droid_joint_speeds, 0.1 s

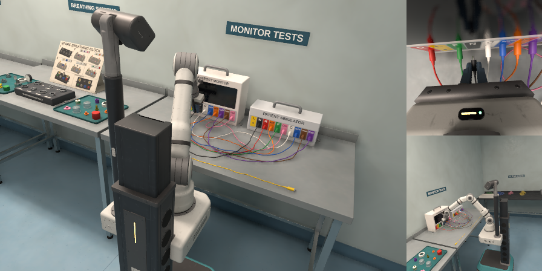R joints -22 30 92 -16 37 34, 678 205 882, 41 -1 -91, -2 -100 1, 11. Torso joints 351. Base. Camera -748 -417 1557, 82 32 -47, 40 -91 7

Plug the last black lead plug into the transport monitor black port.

[0.00, 0.02, -0.02, 0.00, 0.01, 0.00, 1.00, 0.000, 0.000, 0.000, 0.00]
